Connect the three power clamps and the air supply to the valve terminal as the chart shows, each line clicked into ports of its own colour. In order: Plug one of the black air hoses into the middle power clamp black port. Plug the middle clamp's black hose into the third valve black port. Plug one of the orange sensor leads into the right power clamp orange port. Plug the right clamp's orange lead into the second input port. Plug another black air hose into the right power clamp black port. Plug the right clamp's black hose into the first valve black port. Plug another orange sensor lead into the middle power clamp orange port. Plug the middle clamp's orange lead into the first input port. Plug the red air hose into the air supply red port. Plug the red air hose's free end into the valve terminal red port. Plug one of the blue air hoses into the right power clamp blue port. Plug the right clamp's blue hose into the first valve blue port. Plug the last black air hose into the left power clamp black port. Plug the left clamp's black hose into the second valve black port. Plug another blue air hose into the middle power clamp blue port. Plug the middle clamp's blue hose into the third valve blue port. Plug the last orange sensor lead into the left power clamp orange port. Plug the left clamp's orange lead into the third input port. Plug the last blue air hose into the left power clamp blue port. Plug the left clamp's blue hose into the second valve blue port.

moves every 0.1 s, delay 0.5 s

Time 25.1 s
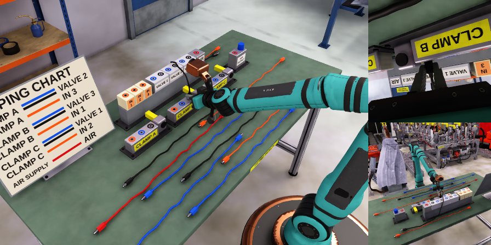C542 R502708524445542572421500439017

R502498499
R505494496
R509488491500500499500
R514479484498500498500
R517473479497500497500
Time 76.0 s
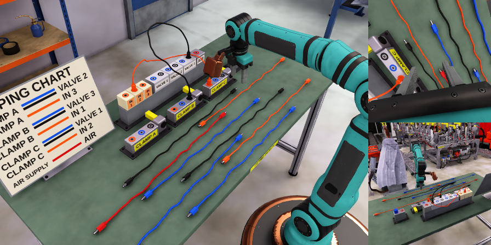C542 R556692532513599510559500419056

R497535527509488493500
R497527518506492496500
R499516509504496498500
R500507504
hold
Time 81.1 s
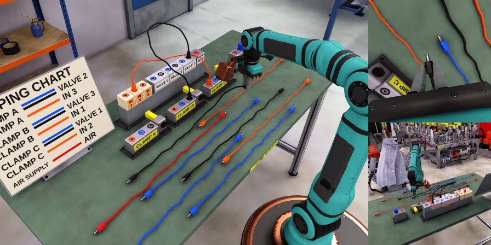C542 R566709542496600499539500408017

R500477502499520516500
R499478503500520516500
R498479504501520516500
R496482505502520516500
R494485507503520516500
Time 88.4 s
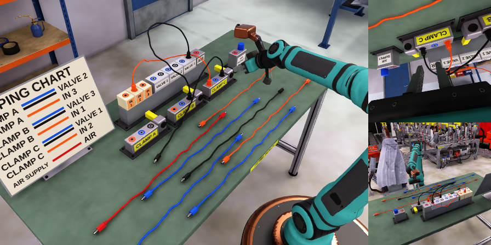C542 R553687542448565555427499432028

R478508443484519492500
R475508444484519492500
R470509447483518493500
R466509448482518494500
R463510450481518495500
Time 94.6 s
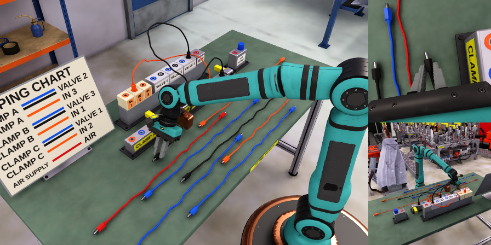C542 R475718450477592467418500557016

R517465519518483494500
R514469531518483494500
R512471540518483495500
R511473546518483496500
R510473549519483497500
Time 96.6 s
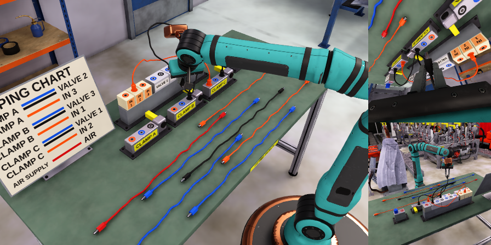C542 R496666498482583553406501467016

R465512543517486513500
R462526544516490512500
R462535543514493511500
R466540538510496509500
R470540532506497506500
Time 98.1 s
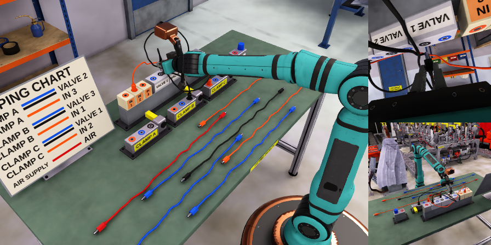C542 R472678540441542570423500436016

R501509499
R501513500
R501512500
R501509500
R501507499
R501505499
hold
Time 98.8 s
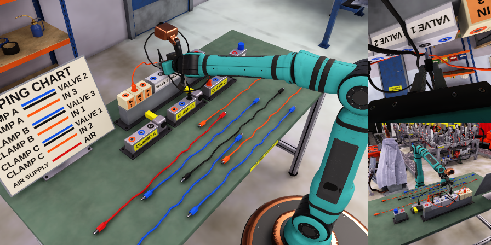C542 R472680540441542570423500436016

hold
hold
R502506500
R502510500
R502514500
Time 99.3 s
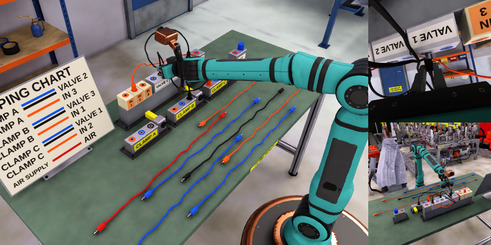C542 R472684540441541570424500435016

R501513500
R501512500
hold
hold
hold
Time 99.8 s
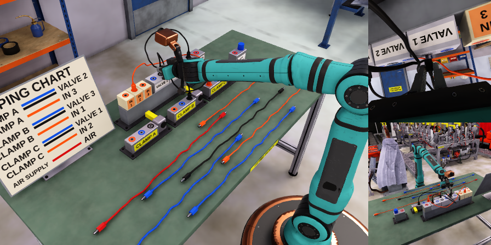C542 R472685540441541570424500435016

hold
hold
R501502500
R501498500
hold
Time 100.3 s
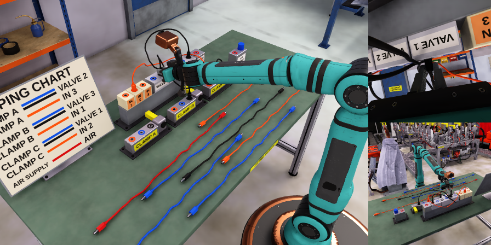C542 R472687540441540570424500435016

hold
hold
hold
hold
hold
R502497500500501500514
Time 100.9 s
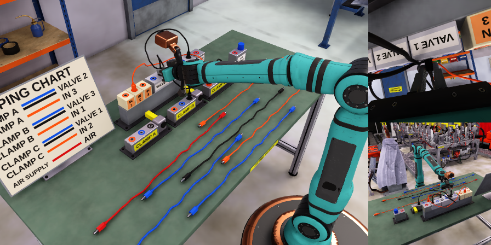C542 R472687540441542569424500436016

R502497500500501500512
R501498499
hold
R502496497
R505490494
R511479488499500499500
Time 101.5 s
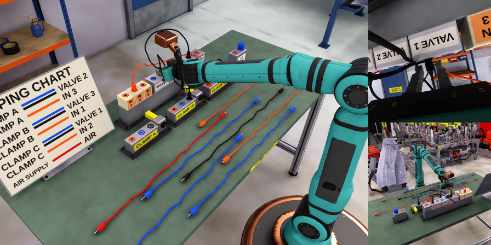C542 R472686540442542570423500436028

R518466480498500498500
R523456474496500497500
R524454472493500495500
R523455472490500492500
R522458473487500489500
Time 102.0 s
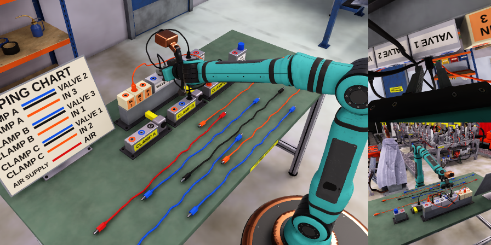C542 R473684539442542570423500436028

R523461472484501487500
R524467472482503486500
R524476472481506486500
R524488474482510487500
R523498476483514489500
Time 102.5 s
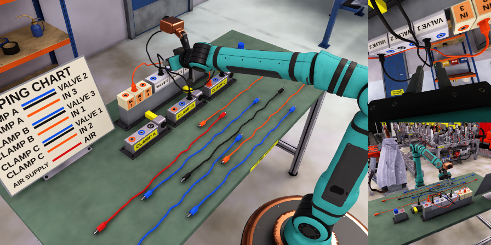C542 R482667529447553566422500437028

R524506478484517490500
R524511479485518491500
R524514480485519492500
R524515480485519493500
R523516480485519494500
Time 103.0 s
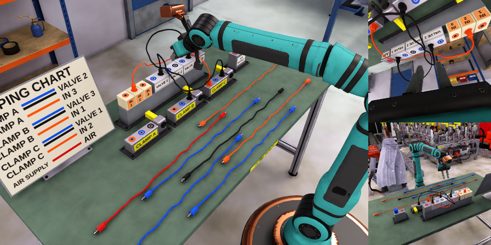C542 R492659518463576554417500444028

R523516480485519494500
R523517480484519495500
R523517481484520496500
R522519482484520497500
R521520483484519497500
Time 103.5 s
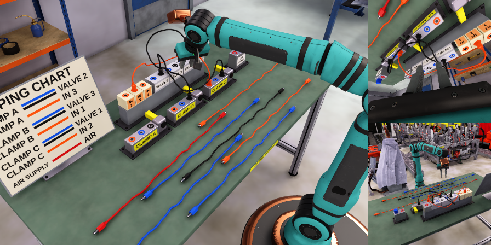C542 R501664510484589542406499466028

R519523484484519498500
R518524485483519499500
R517526485483519501500
R516526486483519502527
R515526487484518503500
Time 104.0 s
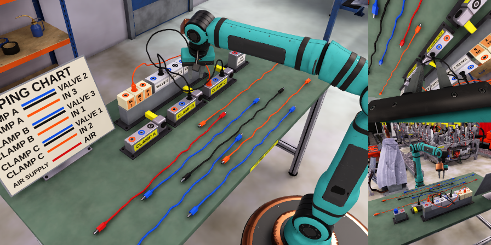C542 R509671502498597524400499493028

R515526487484518503500
R513526489485518504500
R510527490485519505500
R506528494485519506500
R502529498485518506500
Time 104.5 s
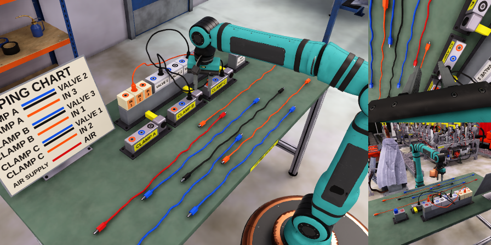C542 R516682496500600501402499519055

R497531502485518507500
R494533505486518508500
R493537506488517508500
R494539506490515508500
R495535504492512506500
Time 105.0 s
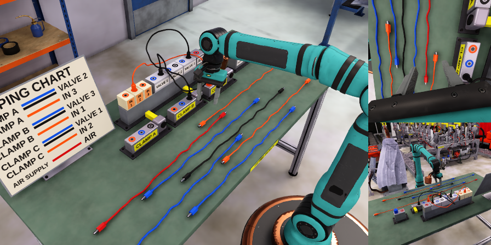C542 R519693493490598480410500544055

R497527503495508504500
R499515501
hold
R500502499
hold
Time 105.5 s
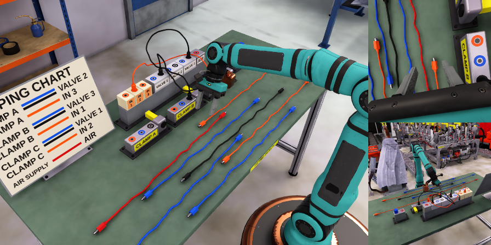C542 R516708495474591468422500563055

hold
hold
hold
hold
hold
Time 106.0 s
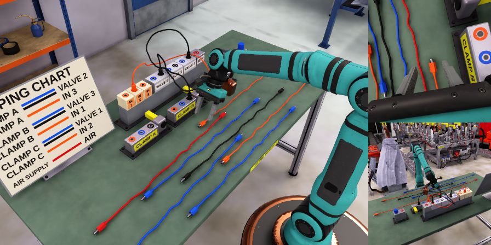C542 R516713495472590467424500566055

R500499499
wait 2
R501503501500500501469
R501507502
R501513504
R501517503500501500500
R501518502
R501517501
R501515500
R501513500
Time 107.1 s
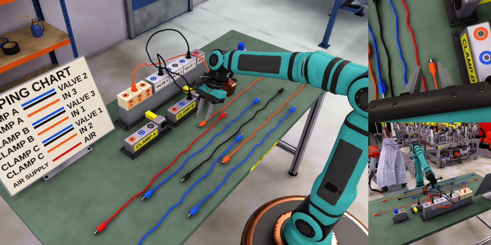C542 R516714496471590467424500566024

R501510499
R501506499
hold
hold
hold
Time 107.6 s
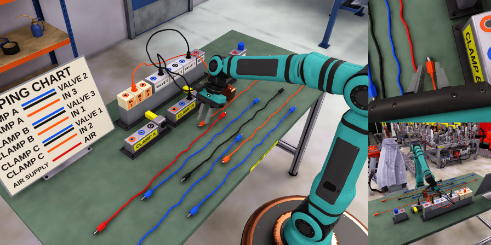C542 R516721497471590467425500566024

R500499500500500500476
hold
hold
hold
hold
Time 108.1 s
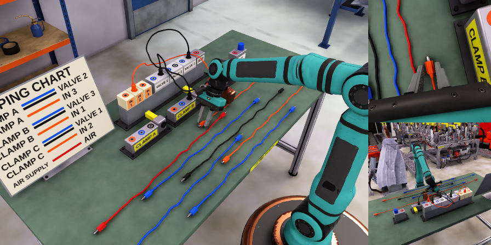C542 R516724497471590467425500566024

hold
R502492498501498499500
R503484496503496498500
R505474493506491496500
R506468490509487494500
R508470488512484492500
R509475487513482491500
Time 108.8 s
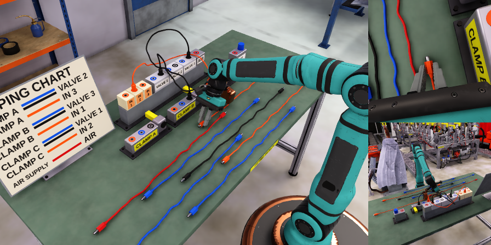C542 R516724497471590467425500566017

R509481486514481491500
R509484485514481492500
R509485486515481493500
R509485486516481494500
R508485486516481495500
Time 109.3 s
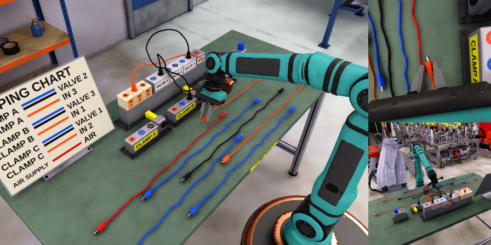C542 R518713493484596475415499552017

R506486487516481496500
R503486488516481497500
R500486490516482498500
R495487492517482499500
R490488494517482500500
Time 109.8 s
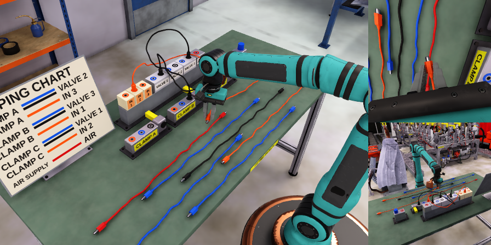C542 R522707488498600494404500527017

R486489497517481501500
R484489500517481502500
R484490503516481503500
R484491505516481503500
R483492507516481504500
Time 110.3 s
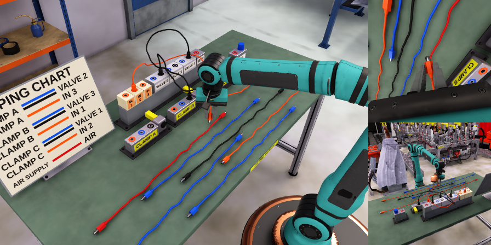C542 R521702484500599517400500502017

R483492508517481505500
R483491509516481506500
R484491509516481507500
R484492510515481508500
R484493510515481509500
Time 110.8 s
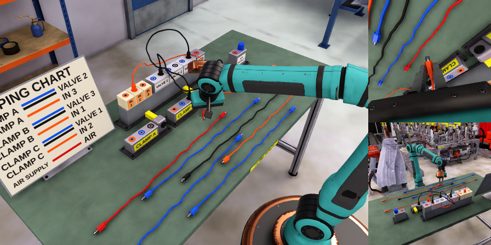C542 R514699485490592537403500475017

R483492510515481510500
R483492510515481511500
R483493511515482512500
R482496512515484513500
R481500515514488513500
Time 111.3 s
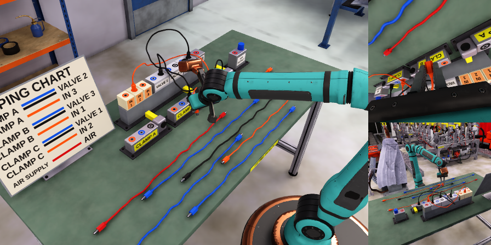C542 R507696489471581551413500450017

R480503517514492514500
R480506519512494513500
R479510518510496510500
R479511519508498508500
R479512519506499506500
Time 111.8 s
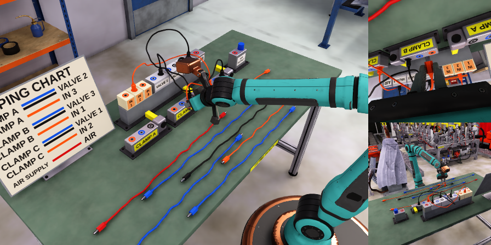C542 R500694494446563557427500431017

R481510517505499505500
R485507513503499504500
R491504508
hold
hold
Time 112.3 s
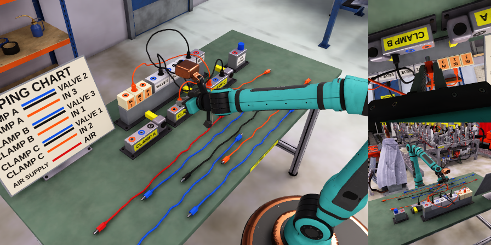C542 R491698502436546561431500428017

hold
hold
R501506500
R501513501
R501515501
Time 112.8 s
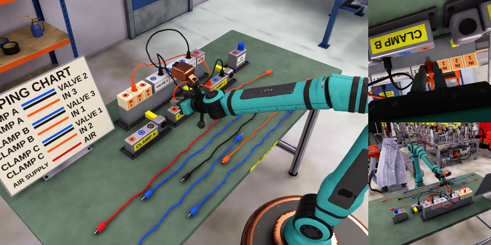C542 R487700505434542562432499427017

R500512500
R501508500
R501506499
R501504500
hold
hold
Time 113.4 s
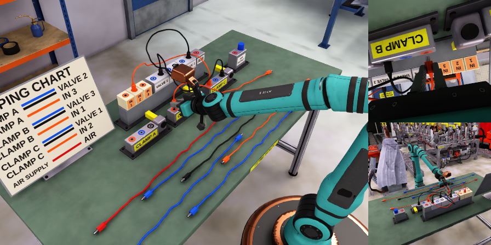C542 R487704506434542562432500427017

hold
R501503500
R501506500
R501509500
R500511500500500499500
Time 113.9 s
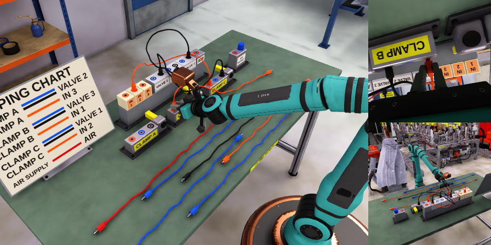C542 R487706506434542562432499427017

R500511500
hold
hold
hold
R501502500
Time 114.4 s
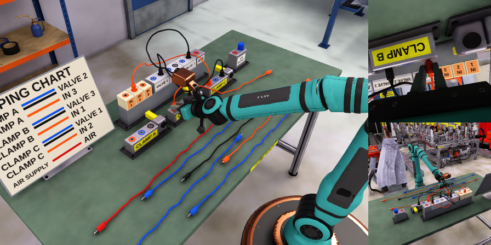C542 R487707506433541562432500427017

R501499500
R501498500
hold
hold
hold
hold
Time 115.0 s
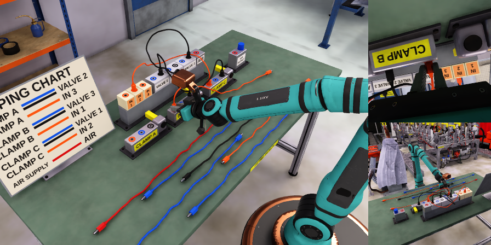C542 R487708506433541562432500427017

hold
R501498500500500500514
R501498500500500500511
hold
hold
R501498499
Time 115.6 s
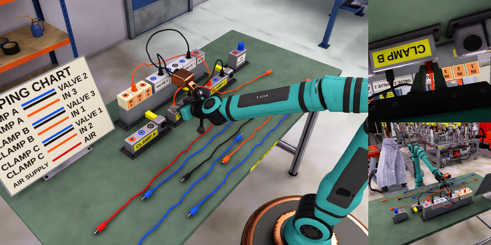C542 R487708506434543562432500427017

R504493495
R509487491
R516478486499500499500
R521472482498500498500
R523469480497500497500
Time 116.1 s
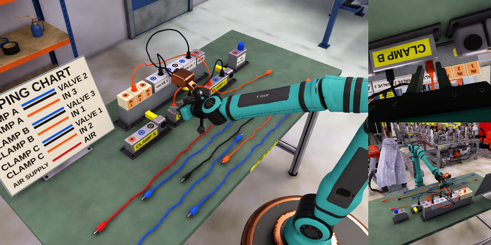C542 R487708506434543562432500427028

R524470481496499496500
R523474483496499495500
R523477485495498494500
R523478486495498494500
R526481490494497493500
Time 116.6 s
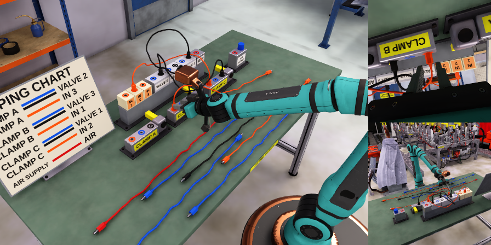C542 R493700501435545561432500427028

R529485494493495493500
R532488498492494492500
R534491501492493491500
R538494506492491490500
R542498510492489489500
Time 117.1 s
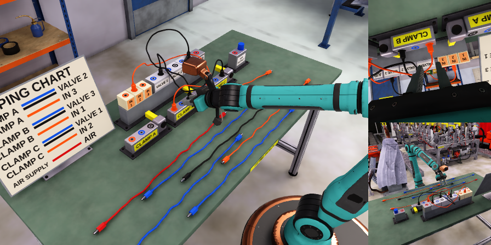C542 R502690495437553557433500426028

R548502516492487488500
R553504519491484486500
R557506523491483485500
R559507525492482484500
R559508528493482483500
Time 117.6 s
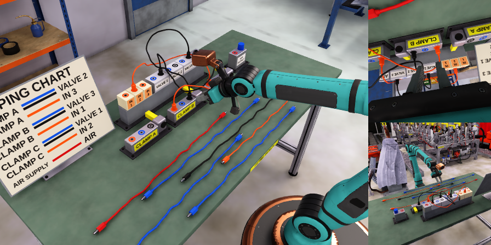C542 R516688497440567544441500419028

R558508531493483483500
R556510536494483482500
R554510540494483481500
R552510543496483481500
R551510545496483480500
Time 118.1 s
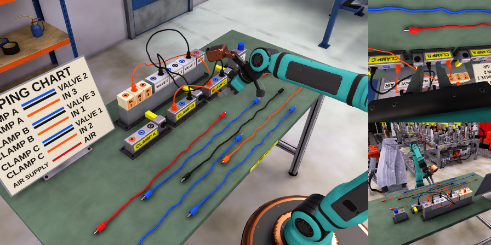C542 R538690506447582522461500408028

R550510546498483480500
R549510546498483480500
R548510547500483480500
R548510547500483480500
R546510549502482480527
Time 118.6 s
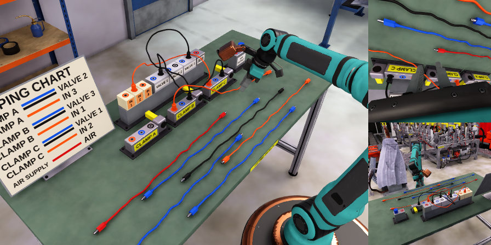C542 R559694521465594506484500401028

R544510550502482480500
R540510553503482480500
R536509555504483480500
R532509558506483481500
R529509559507483481500
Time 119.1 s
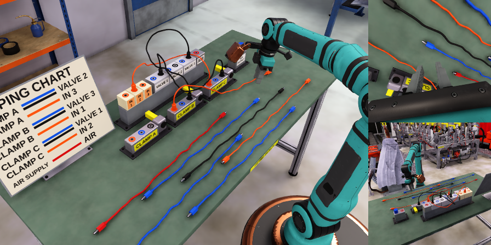C542 R578698540490599499509500400031

R527510561508483481500
R527511561508483481500
R525515559509483483500
R522519553509484485500
R517521543508487488500
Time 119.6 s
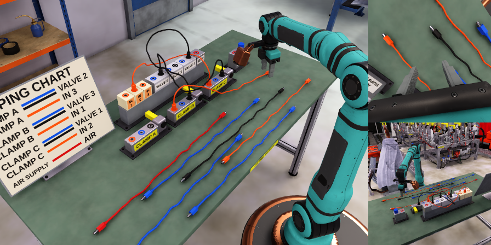C542 R592702562515599505533500406055

R512519531506491491500
R507513519504495494500
R503507509503497497500
hold
hold
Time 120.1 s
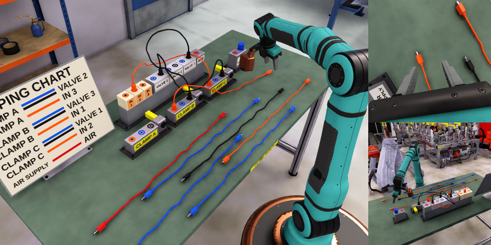C542 R602709585533592520553500415055

hold
hold
hold
R499498499
hold
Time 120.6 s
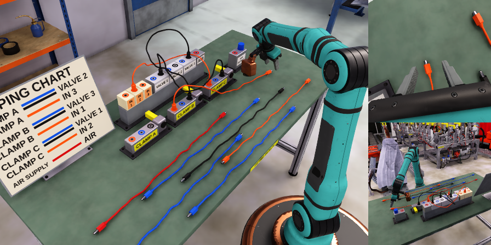C542 R604713590536590525557500418055

hold
R497502499500499500469
R494507500500497500500
R492513501500495500500
R492517502500494500500
R495518501
R497517500
R499515499
R500512499
